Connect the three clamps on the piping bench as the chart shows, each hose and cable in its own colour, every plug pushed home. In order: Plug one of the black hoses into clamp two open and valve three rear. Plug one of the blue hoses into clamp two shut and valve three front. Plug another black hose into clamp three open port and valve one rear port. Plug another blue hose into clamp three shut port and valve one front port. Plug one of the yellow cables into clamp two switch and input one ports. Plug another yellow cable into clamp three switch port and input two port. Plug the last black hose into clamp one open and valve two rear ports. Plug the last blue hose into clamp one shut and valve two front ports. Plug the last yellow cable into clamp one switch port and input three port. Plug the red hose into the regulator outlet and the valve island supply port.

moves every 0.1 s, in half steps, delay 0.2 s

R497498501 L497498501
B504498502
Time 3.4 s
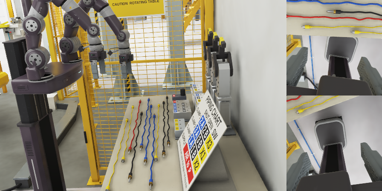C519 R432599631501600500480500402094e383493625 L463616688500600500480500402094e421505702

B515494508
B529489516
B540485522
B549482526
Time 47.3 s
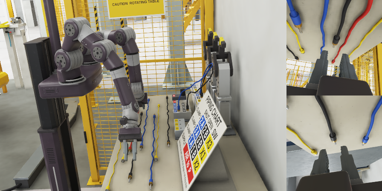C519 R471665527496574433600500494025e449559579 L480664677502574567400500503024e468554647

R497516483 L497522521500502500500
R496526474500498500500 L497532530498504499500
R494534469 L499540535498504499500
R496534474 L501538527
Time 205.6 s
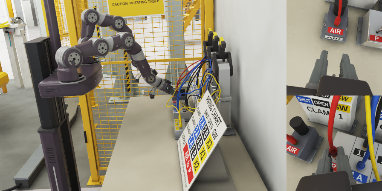C519 R536655697569563535545499411013e466560653 L514651727560580497494500400025e452542717

R497524497
R497522497
R497524497
R497526497
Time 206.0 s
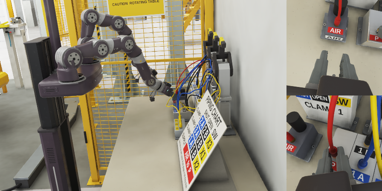C519 R536659697570563535545500411013e466565653 L514651727560580497494500400025e452542717

R497528497499500502500
R497522497
hold
hold
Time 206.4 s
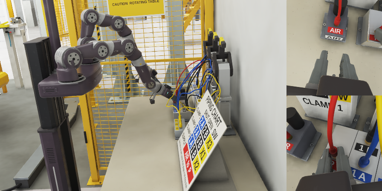C519 R536662697571562535545500411013e466568653 L514651727560580497494500400025e452542717

R497508497
R497502497
R497500497
hold
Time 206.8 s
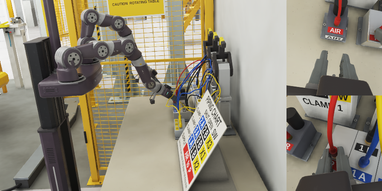C519 R536662697570562535545500411013e466569653 L514651727560580496494500400025e452542717

hold
hold
R497500497499500502514
R497500497499500502512
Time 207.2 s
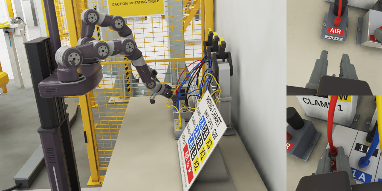C519 R536662697570562535545500411013e466568653 L514651727560580497494500400025e452542717

hold
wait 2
R496498498
R494496495
R484492491499500502500
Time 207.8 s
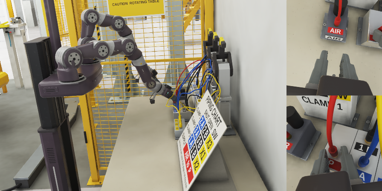C519 R536663696569563535545500411025e466568653 L514651727560580496494500400025e452542717

R474484486498500505500
R461474480493500515500
R450462475490502522500
R437452469487502523500
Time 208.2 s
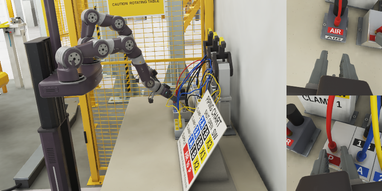C519 R534662695569564534545500411025e466564653 L514651727560580496494500400025e452542717

R429450468489500519500
R424452465493500515500
R424458465
R440472473
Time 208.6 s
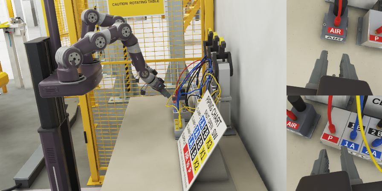C519 R520652689558577529545500411025e462545652 L514651727560580496494500400025e452542717

R462482483
R481492489
hold
hold
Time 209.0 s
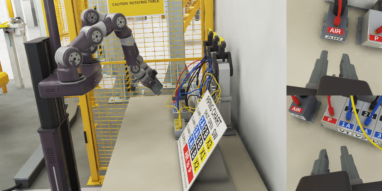C519 R507645683555579528545500410025e457535652 L514651727560580496494500400025e452542717

R498498499
hold
hold
hold
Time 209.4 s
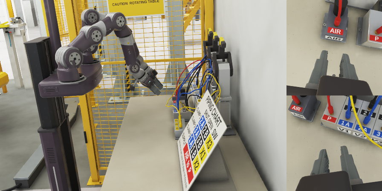C519 R506645683555579527545500410025e457534651 L514651727560580496494500400025e452542717

hold
hold
hold
hold
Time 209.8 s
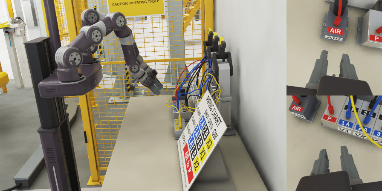C519 R506645683555579527545500410025e457534651 L514651727560580496494500400025e452542717

hold
hold
hold
hold
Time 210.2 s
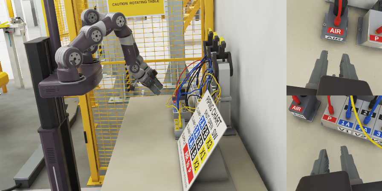C519 R506645683555579527545500410025e457534651 L514651727560580496494500400025e452542717

done
